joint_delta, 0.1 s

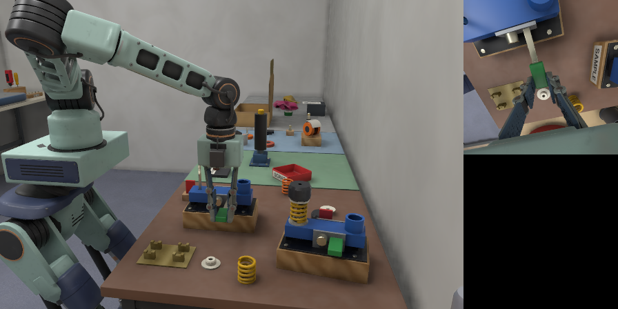R joints -111 -63 -105 117 -71 65 -51, 446 -110 91, 0 0 -100, 100 1 0, 26. Torso joints 329. Base. Camera 603 -909 483, -16 94 -29, 99 16 -1

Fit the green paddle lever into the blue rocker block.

R489501501505501497515491 B500500500
